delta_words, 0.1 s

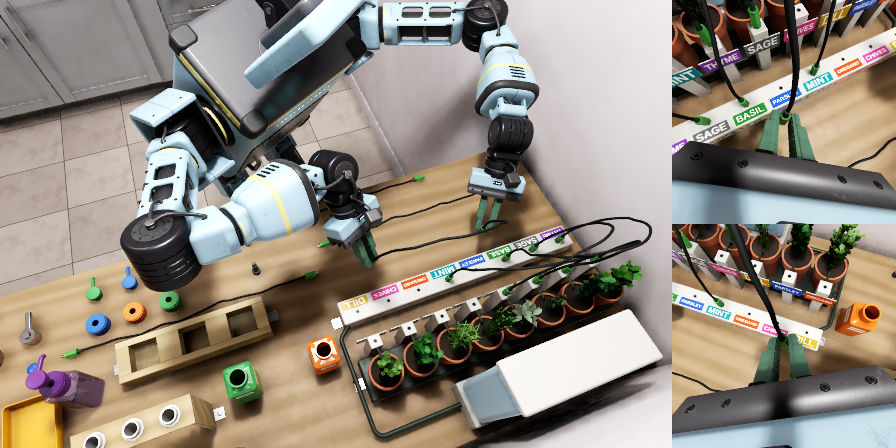R 82 793 353, 36 82 -45, -65 -13 -75, 13. L 355 855 466, -11 79 -61, -95 10 30, 13. Base. Camera 1833, 2 88 48, 100 -2 0

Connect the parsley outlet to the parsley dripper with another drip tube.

R right 25 down 5 near 29 tipnear 2 cw 5 tipright 5 close 13 L left 4 down 9 near 24 tipnear 3 ccw 5 tipleft 3 close 13 B500500500
